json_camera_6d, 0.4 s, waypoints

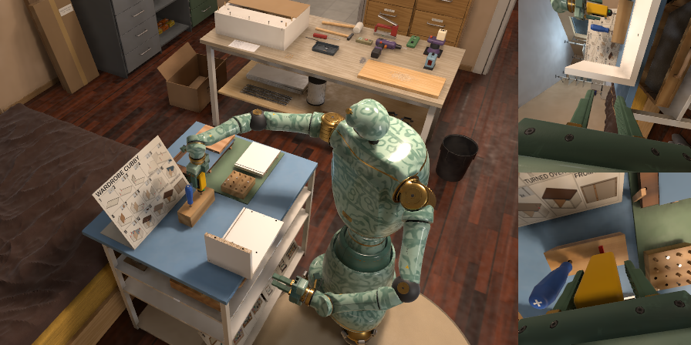R -260 32 1997, -3 71 71, 46 -62 63, 62. L 63 408 1732, -88 -35 32, -5 74 67, 34. Base. Camera 1562, 0 -72 -69
{"right": {"position": [-0.260, 0.032, 1.997], "rotation": [-0.887, -0.343, 0.310, 0.462, -0.621, 0.634], "gripper": 0.062}, "left": {"position": [0.063, 0.408, 1.732], "rotation": [0.476, -0.573, 0.667, -0.048, 0.740, 0.671], "gripper": 0.034}, "base": [0.000, 0.000, 0.000]}

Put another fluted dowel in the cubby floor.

{"right": {"position": [-0.260, -0.030, 1.938], "rotation": [-0.887, -0.340, 0.313, 0.461, -0.624, 0.630], "gripper": 0.062}, "left": {"position": [0.063, 0.408, 1.732], "rotation": [0.476, -0.573, 0.667, -0.048, 0.740, 0.671], "gripper": 0.034}, "base": [0.000, 0.000, 0.000]}
